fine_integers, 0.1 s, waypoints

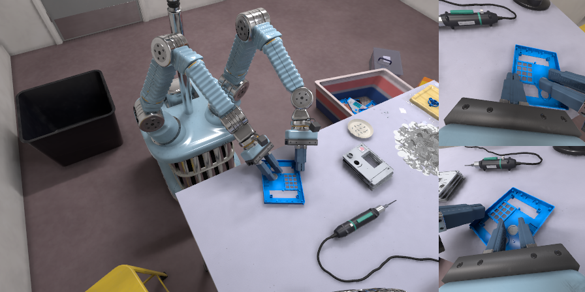R 578 78 21, 77 29 -57, 36 -93 0, 28. L 598 164 28, 70 -37 -61, -46 -89 0, 1. Camera 887 -276 806, -51 25 -82, 45 90 0
57777,7778,2127,-25950,-4831,-13683,2821,59849,16394,2803,25669,-6218,12658,79

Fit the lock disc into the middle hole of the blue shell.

57785,7788,2125,-25976,-4721,-13710,2821,59840,16384,2731,25804,-6114,12722,46
